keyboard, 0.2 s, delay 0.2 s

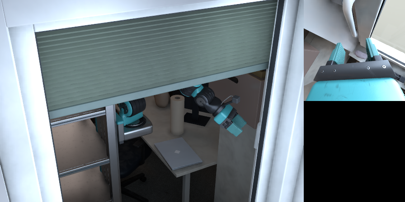R 343 782 1278, 74 57 -36, -44 0 -90, 58. Camera 2189, -1 46 89, 100 2 0

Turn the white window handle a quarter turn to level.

> d28 f11 s14 k2 l3
